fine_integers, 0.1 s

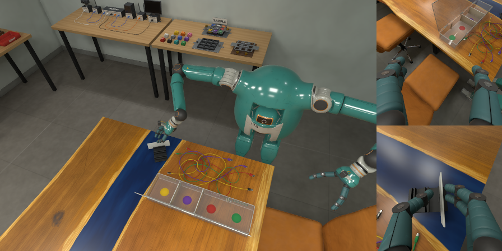R 334 -583 856, 36 -56 -75, -85 -53 -1, 22, tips 0 -20 146, 12 19 147, -12 19 147. L 467 309 1037, 46 -54 -70, -77 -64 -1, 126, tips 0 75 145, 12 -74 147, -12 -74 147. Base. Camera 1100 -19 2017, -60 -28 -75, -37 93 -4
33395,-58337,85622,23199,-12946,8934,2168,0,-1998,14586,1152,1863,14651,-1151,1897,14656,46722,30934,103652,23890,-11227,10024,12610,0,7515,14544,1151,-7409,14653,-1151,-7409,14653,0,0,0

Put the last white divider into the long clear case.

33188,-58535,84172,22976,-13218,8850,2181,0,-1996,14592,1151,1873,14646,-1152,1917,14653,46731,30939,103641,23890,-11225,10022,12610,0,7516,14543,1152,-7410,14652,-1152,-7410,14652,-2,-6,-1
